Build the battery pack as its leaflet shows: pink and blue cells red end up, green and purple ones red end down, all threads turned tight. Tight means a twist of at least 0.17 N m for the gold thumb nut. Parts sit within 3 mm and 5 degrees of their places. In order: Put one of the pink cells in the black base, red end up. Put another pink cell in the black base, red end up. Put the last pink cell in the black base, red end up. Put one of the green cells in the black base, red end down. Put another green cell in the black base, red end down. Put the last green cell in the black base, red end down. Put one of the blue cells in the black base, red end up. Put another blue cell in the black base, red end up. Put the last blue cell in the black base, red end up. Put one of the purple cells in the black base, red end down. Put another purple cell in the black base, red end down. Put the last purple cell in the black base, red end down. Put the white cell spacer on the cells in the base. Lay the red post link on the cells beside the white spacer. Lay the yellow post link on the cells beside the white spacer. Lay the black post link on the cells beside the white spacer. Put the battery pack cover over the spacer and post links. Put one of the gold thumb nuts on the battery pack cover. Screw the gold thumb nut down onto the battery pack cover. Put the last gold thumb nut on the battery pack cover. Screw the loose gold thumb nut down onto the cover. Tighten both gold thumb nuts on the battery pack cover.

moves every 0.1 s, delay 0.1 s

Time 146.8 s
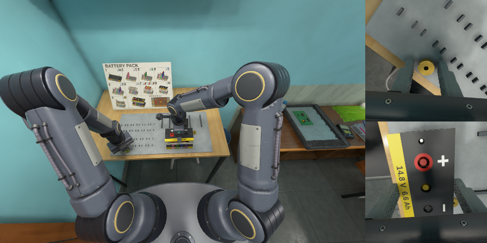C554 R491664345500600500496500600079e537552312 L418684331500600500577500564034e423552305

R500509499
R500505499
hold
hold
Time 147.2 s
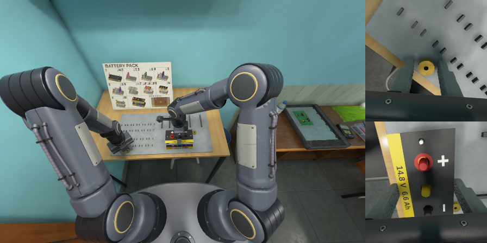C554 R491667345500600500496500600079e536553313 L418684331500600500577500564034e423552305

R501499499500500500511 L501499499500500500466
hold
hold
hold
hold
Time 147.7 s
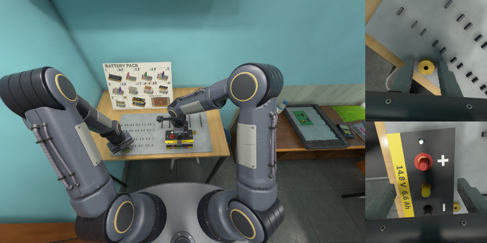C554 R491667345500600500496500600090e536553313 L418684331500600500577500564024e423552305

hold
R501498499 L500498499
R502492500 L501491500
R505486501500499500500 L504482500500498500500
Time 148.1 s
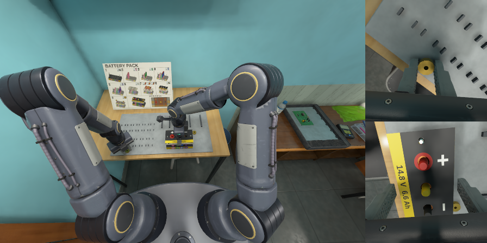C554 R491666345500600500496500600090e537552312 L418683331500600500576500564023e423551303

R517483506500498500500 L518477503500489500500
R531485511500496500460 L533476507500479500500
R544487517500495501460 L546477511500471500500
R549488519500494500460 L554479512500466500500
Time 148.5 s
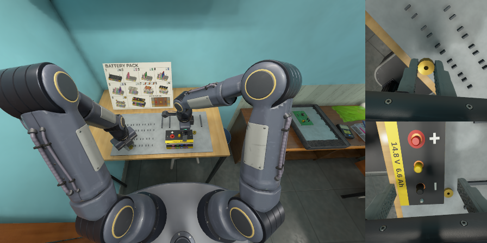C554 R505659351500600500489500599089e547550310 L433672335500600500551500586023e435544299

R545489517500495500500 L555482512500465500500
R540490514501495500460 L556482512500464500500
R529493510501497500466 L555482512500464500500
R519496507500498499500 L556482512500464500500
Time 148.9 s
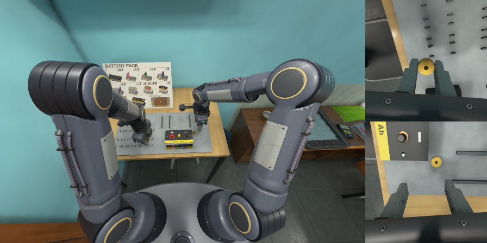C554 R519656357499600500484500599050e557549308 L453666339500600500508500600023e455542295

R509498504 L552484512501466500500
L544486510501471500500
L533489507500478499500
L522492504500485499500
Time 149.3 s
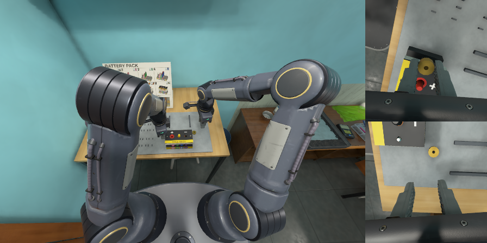C554 R521655358500600500483500599034e558549308 L472660344499600500466500594023e471544290

L509496502
L503499500501498500500
hold
L499500499500500500500
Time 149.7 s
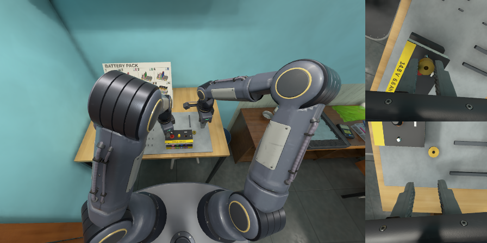C554 R521655358500600500483500599034e558549308 L475659344500600500460500592023e474544289

hold
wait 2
L499499499
R499499498
hold
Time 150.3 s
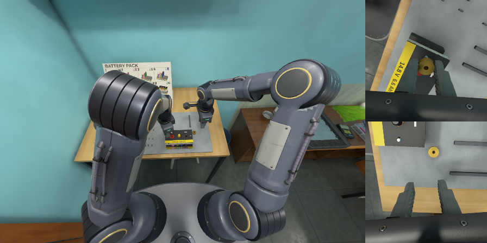C554 R521655358500600500483500599034e558549308 L475659345500600500460500592023e473544290

R499499499 L499500499
hold
hold
L500504499
L500508498
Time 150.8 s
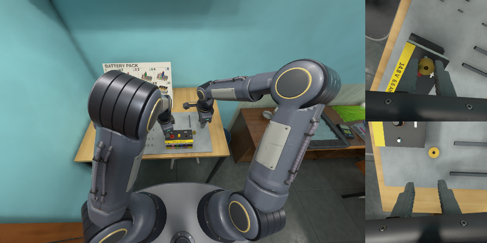C554 R521655358500600500483500599034e558549308 L475661345500600500460500592023e473544290

L499509498
L499508499
L499507500
L500506499500503500500
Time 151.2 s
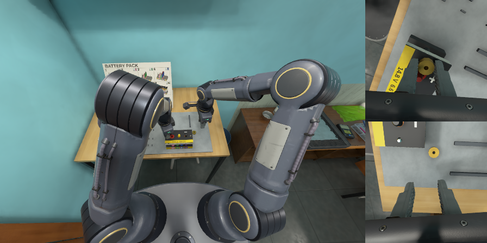C554 R521655358500600500483500599034e558549308 L475664345500600500460500592022e474546293

L499503499500520500500
L500502499500539500500
L500502499500549500500
L500502498500550500500
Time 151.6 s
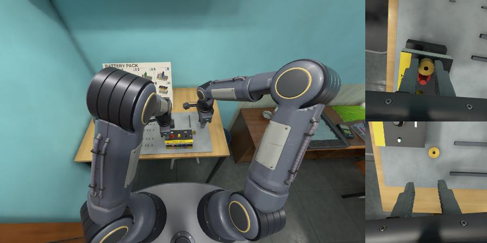C554 R521655358500600500483500599034e558549308 L475664345500600500515500599021e468545295

L500502498500551500500
L500502498500547500510
L500502498500530500500
hold
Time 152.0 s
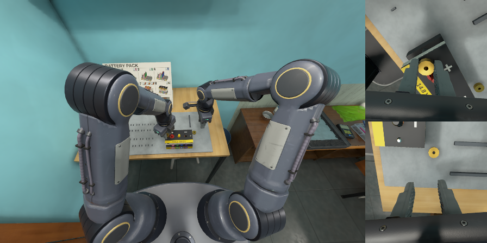C554 R521655358500600500483500599034e558549308 L475664345500600500563500578021e461544297

hold
L500501499500501500500
hold
hold
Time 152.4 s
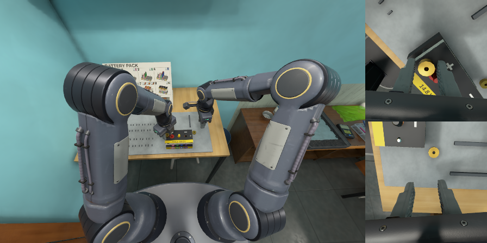C554 R521655358500600500483500599034e558549308 L475665344500600500564500577031e461545297

hold
L499492499
L499487499500496500500
L500489499500477500500
L500496499500457500500
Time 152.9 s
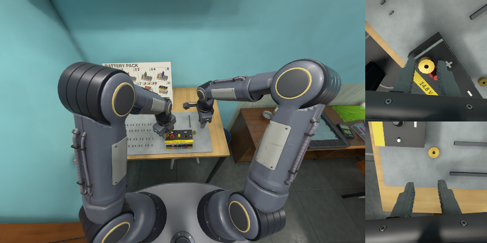C554 R521655358500600500483500599034e558549308 L475661344500600500559500581031e461543295

L500499499500447500500
L500500499500445500500
L500499499500445500500
L500499499500444500500
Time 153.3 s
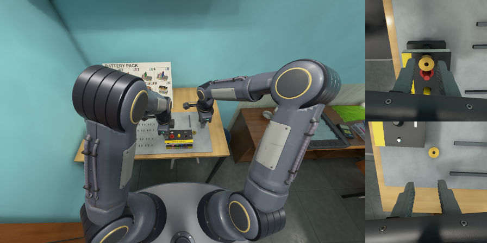C554 R521655358500600500483500599034e558549308 L475661344500600500476500597031e471544292

L500499499500445500500
L499500499500449500469
L499500499500468500500
L500500499500488500500
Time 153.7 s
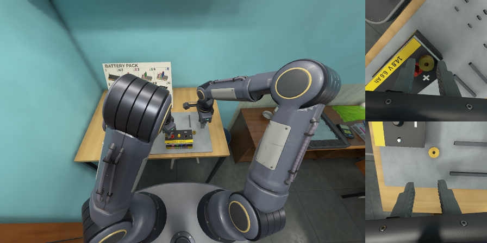C554 R521655358500600500483500599034e558549308 L474661344500600500420500560031e480547289

hold
hold
L499499499
hold
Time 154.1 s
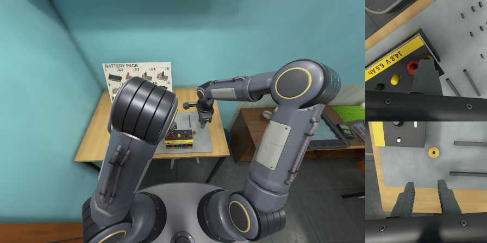C554 R521655358500600500483500599034e558549308 L475661344500600500419500559000e480547289

L499502499
L500505499500504500500
L500504499500525500500
L500502499500548500500
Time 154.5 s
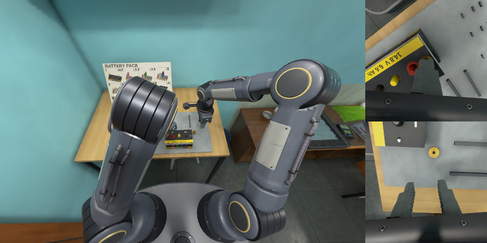C554 R521655358500600500483500599034e558549308 L475662345500600500423500564000e478547290

L500502499500559500500
L500502499500561500500
L500502499500561500500
L500502498500562500500
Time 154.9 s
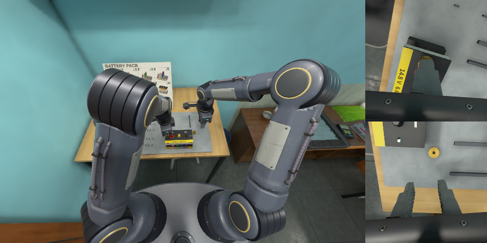C554 R521655358500600500483500599034e558549308 L475662345500600500507500600000e468544293

L499502498500562500500
L499502498499562500500
L499502498499563500500
L499502498500563500500
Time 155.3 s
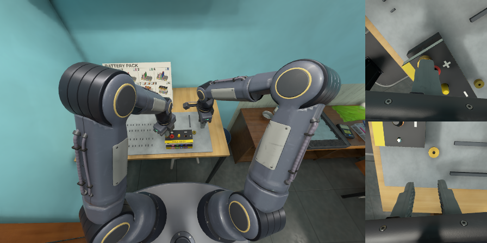C554 R521655358500600500483500599034e558549308 L475662345500600500576500565000e457544297

L499502498500561500500
L499502498500562500500
L498502499500562500500
L498502499500563500500
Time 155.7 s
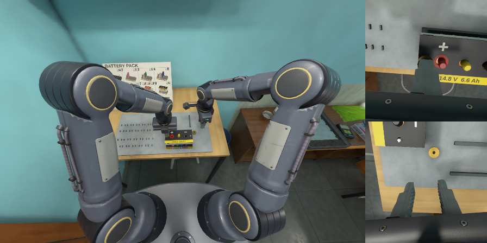C554 R521655358500600500483500599034e558549308 L475662345500600500598500482000e447545300

L498502499500562500500
L499502499500562500500
L499502499500562500500
L499502499500563500500
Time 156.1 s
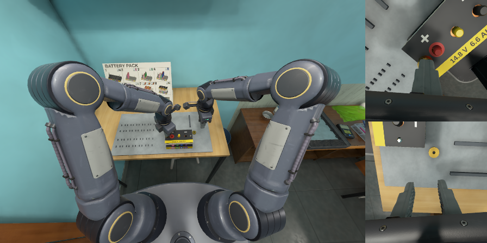C554 R521655358500600500483500599034e558549308 L475662344500600500547500412000e438547303

L499502500500562500500
L499502500500563500500
L500502499500562500500
L500502499500562500500
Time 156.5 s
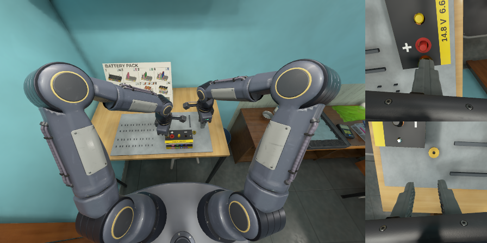C554 R521655358500600500483500599034e558549308 L475662345500600500461500408000e431551307

L500502499500563500500
L500502499500563500500
L500502498500562500500
L500502498500562500500
